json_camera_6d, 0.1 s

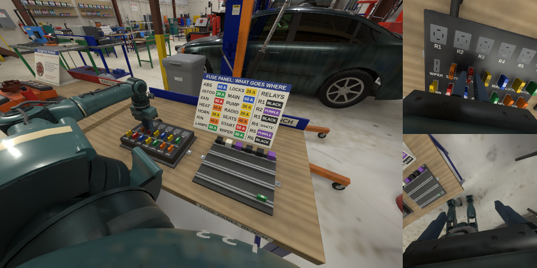R 395 6 63, 0 77 64, 73 44 -52, 110. L -252 -24 664, -1 77 64, 91 27 -32, 18. Base. Head 43 40. Camera 485, 0 -77 -64
{"right": {"position": [0.395, 0.006, 0.063], "rotation": [0.683, -0.469, 0.560, 0.730, 0.439, -0.523], "gripper": 0.110}, "left": {"position": [-0.252, -0.024, 0.664], "rotation": [0.421, -0.580, 0.697, 0.907, 0.274, -0.319], "gripper": 0.018}, "base": [0.000, 0.000, 0.000], "head": [0.751, 0.698]}

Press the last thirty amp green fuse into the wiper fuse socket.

{"right": {"position": [0.395, 0.006, 0.063], "rotation": [0.683, -0.469, 0.559, 0.730, 0.439, -0.523], "gripper": 0.110}, "left": {"position": [-0.250, -0.035, 0.654], "rotation": [0.444, -0.573, 0.689, 0.896, 0.289, -0.337], "gripper": 0.018}, "base": [0.000, 0.000, 0.000], "head": [0.749, 0.697]}
